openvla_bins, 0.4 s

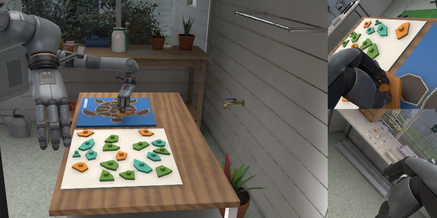R -234 48 788, -5 94 35, 36 34 -87, 96, tips 17 -13 122, 29 106 123, 6 107 125, -18 107 121. L -219 0 1904, -5 94 33, 22 -31 92, 11, tips 17 -32 123, 25 -60 124, 6 -60 124, -13 -42 57. Base. Camera 1560, 4 -94 -35

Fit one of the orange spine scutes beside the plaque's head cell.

128 128 128 128 128 128 255 128 128 128 128 128 128 128 128 128 128 128 128 110 117 163 124 181 148 0 128 128 128 128 128 128 128 128 128 128 128 128 128 128 128
